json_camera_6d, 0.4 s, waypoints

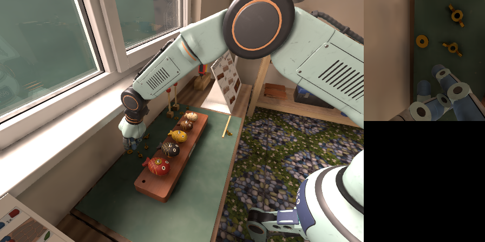R -209 89 669, -31 65 70, 59 71 -40, 30, tips 0 34 130, 13 12 155, -15 8 155. Base. Camera 592, -1 -78 -63
{"arm": {"position": [-0.209, 0.089, 0.669], "rotation": [0.750, -0.287, 0.596, 0.586, 0.706, -0.397], "gripper": 0.030, "thumb": [0.000, 0.034, 0.130], "index": [0.013, 0.012, 0.155], "middle": [-0.015, 0.008, 0.155]}, "base": [0.000, 0.000, 0.000]}

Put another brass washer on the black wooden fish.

{"arm": {"position": [-0.246, 0.101, 0.712], "rotation": [0.593, -0.416, 0.690, 0.705, 0.682, -0.195], "gripper": 0.030, "thumb": [0.000, 0.034, 0.130], "index": [0.013, 0.012, 0.155], "middle": [-0.015, 0.008, 0.155]}, "base": [0.000, 0.000, 0.000]}
